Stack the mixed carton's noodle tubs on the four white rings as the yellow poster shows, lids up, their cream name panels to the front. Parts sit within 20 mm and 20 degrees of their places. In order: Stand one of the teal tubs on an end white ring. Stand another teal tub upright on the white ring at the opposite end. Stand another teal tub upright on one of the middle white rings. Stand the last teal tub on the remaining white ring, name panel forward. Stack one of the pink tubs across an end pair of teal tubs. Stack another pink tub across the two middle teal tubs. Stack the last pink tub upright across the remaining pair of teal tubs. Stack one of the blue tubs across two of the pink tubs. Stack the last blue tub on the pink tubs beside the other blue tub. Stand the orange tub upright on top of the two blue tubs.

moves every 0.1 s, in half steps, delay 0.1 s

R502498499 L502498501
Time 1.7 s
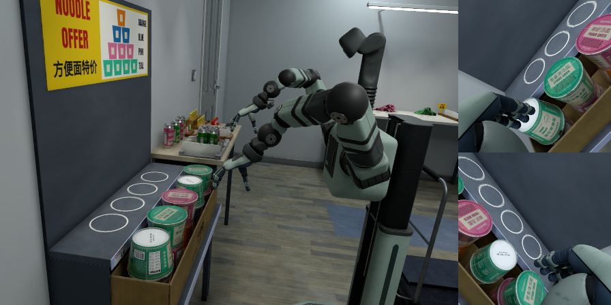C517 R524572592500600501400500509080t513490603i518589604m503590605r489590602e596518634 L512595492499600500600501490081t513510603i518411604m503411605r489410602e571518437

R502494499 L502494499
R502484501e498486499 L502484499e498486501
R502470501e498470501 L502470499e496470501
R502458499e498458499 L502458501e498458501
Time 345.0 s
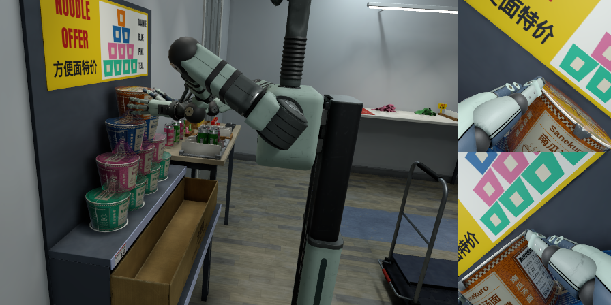C517 R438547574474496404404490526036t558574573i528618584m505627588r481620584e538533630 L439544551459502591591497541037t558427573i528381583m505373588r481380584e477500472

hold
R502478499502500501500 L506480495501500502500
R502456501 L506456495
R502430499 L506432495
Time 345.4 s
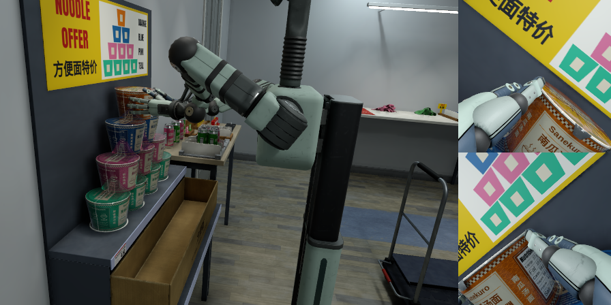C517 R438546574474496404404490526036t558574573i528618584m505627588r481620584e539533630 L439542551459501591591497541037t558427573i528381583m505373588r481380584e478499472

R503412497 L507414496
R504406495501500498500 L508408494501500498500
R506410494500502492500 L506410494500500494500
R511424491501504484500 L509424486498500485500
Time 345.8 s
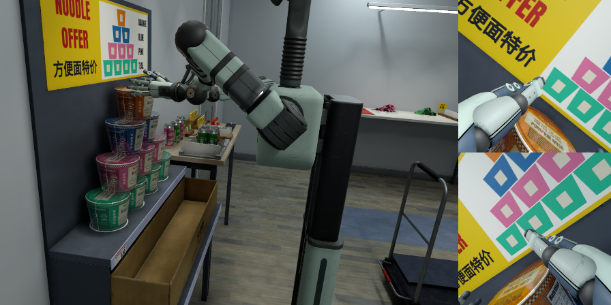C517 R438529574474497403404490526036t558574573i528618584m505627588r481620584e542529630 L439526550459501591591497541037t558427573i528381583m505373588r481380584e483489465

R519440487500506473500 L515442479499502475500
R524460482500506466500 L518462474499502468500
R527478481500508465500 L519476472499502468500
R525490480501510463500 L518490470500502466500
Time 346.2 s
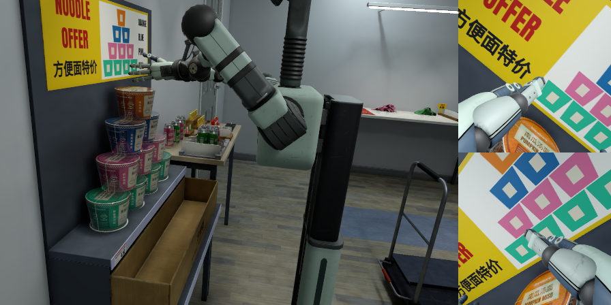C517 R441517572470501404405508530036t558574573i528618584m505627588r481620584e547526630 L441513547460509591589482541037t558427573i528381583m505373588r481380584e488482455

R525494480501510463500 L518496470498502466500
R525500479501508463500e491478495 L518502468498502466500
R526504477501508463500 L521506467497502468500
R529512475501508463500 L521514465497502468500
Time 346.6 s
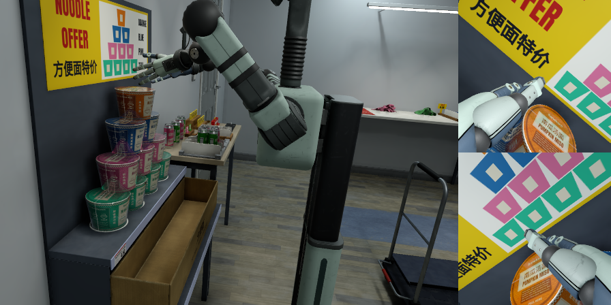C517 R446516568465510407413533536036t558574573i528618584m505627588r481620584e547522630 L445512541465519592583460540037t558427573i528381583m505373588r481380584e489481445

R532516472503510463500 L524522463497502468500
R536524471503510463500 L527530458495502467500
R539530468505510464500 L531534453495502469500
R544536465505510464500 L536540450496502472500
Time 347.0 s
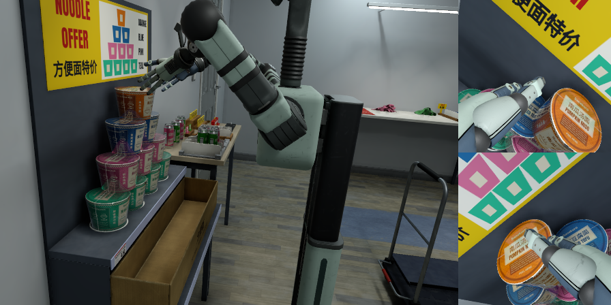C517 R453520563463521410428555542036t558574573i528618584m505627588r481620584e545515628 L450517534472529592571442540037t558427573i528381583m505373588r481380584e489482437

R549540465505510464500 L539546449496502474500
R549542465505510464500 L539548447494502471500e493528454
R544540467507510464500 L536546450494504473500
R533532475504508472500 L526538462496504478500
